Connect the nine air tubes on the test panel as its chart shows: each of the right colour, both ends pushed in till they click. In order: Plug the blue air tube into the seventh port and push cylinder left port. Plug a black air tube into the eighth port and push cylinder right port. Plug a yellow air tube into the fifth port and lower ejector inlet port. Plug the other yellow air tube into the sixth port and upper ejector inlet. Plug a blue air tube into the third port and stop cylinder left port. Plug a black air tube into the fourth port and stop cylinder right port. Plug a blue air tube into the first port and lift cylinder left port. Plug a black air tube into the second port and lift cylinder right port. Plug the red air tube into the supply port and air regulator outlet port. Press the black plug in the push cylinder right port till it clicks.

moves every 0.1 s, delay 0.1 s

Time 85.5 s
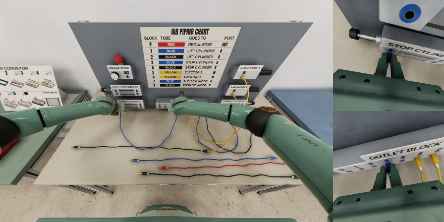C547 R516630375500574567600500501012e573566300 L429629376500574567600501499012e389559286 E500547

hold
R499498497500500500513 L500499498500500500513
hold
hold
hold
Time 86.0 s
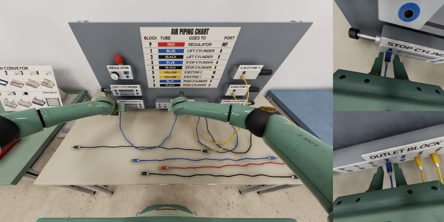C547 R515629374499574567600500501025e573566300 L429629376500574567600501499025e389559286 E500547

R501499499 L500498499
R501491491500501500500 L500490491500499500500
R501482482500504500500 L499482482500497500500
R502481476499510500500 L496481476501491500500
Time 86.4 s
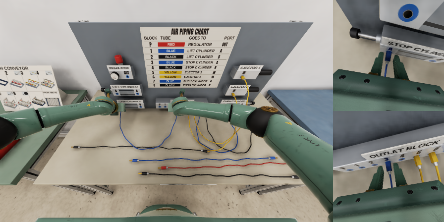C547 R515627372500574567600500500025e576565299 L429626374499574567600501500025e386557283 E500547

R504486474499515500500 L494485474501486500500
R506493474500518500500 L491491473500484500500
R508496474500519500500 L487496473500483500500
R509499473500519500500 L485499473500482500500
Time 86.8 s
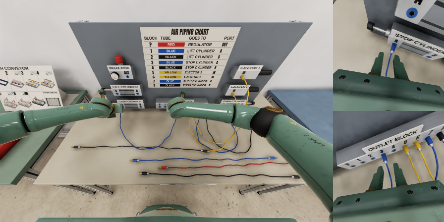C547 R517622361514574565598500478025e575567299 L426621363487574566598500520025e382557279 E500547

R510501473500519500509 L484501473500482500509
R511503474500519499500 L484503474500483500500
R511503474500519499500 L483503474500483501500
R512503474500519500500e493510496 L482503474500483501500
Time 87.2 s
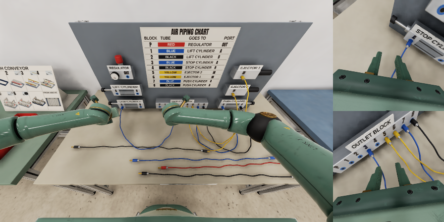C547 R522622350532574559588500453034e573573297 L419621352471574561590499544034e379558276 E500547

R513503475500519500500 L481503475500483500500
R513503476499519500500 L480503476499482500500
R513503476499519500500e496500501 L479503477499482500500
R514503477500519499500e497487507 L478502479500483501500
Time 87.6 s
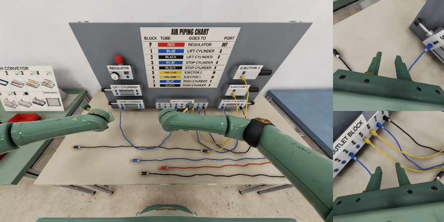C547 R527623340546575548572501431034e572575296 L411623342457574551576500565034e377559273 E500547

R515503478500519499500e498478511 L477502480500483501500
R516503478500519500500e499473513 L476503481500483500500
R517502478499519500500e499470513 L476503481500483500500
R518502478499519500500e498470511 L476502481500483500500
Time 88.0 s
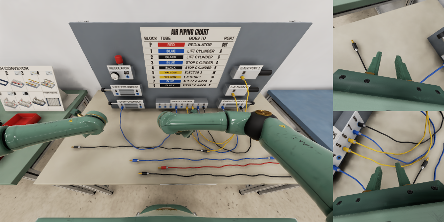C547 R534624330557574535551501414034e572565301 L400624333446574539557499582034e375559270 E500547

R517502478500520500500e498473509 L477502481500483500500
R517502477500520500500e499477507 L476502481500483500500
R517503478499519500500e502483504 L476503481499483501500
R517504479499519500500 L476504482499483501500
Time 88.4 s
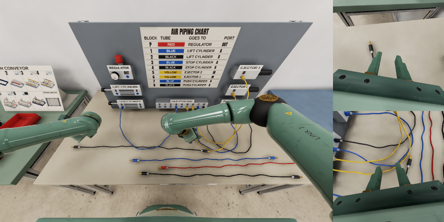C547 R541625321565574518526501403034e572555304 L390625325438574524535499594034e373558267 E500547

R517507479499519500500 L477507482500483500500
R516511480499519500500 L478512484500483500500
R515514483500518500500 L481516487500484500500
R511517488500514500500 L486518490500488500500
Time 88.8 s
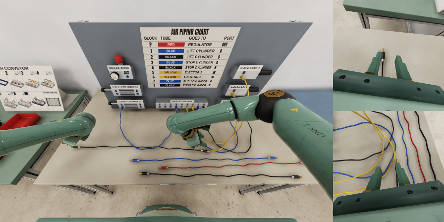C547 R548629313567574499498500400034e575555303 L380629319433574507510500599034e372559265 E500547

R507517492500509501500 L492516494500492500500
R504511495500505501500 L496510497
hold
L500500499
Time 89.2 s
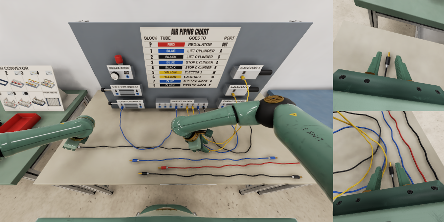C547 R551635310566574491486500401034e576558302 L377635316433574500500500600034e373561266 E500547

hold
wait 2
R500500500 L500499500
R500500501 L500498500
hold
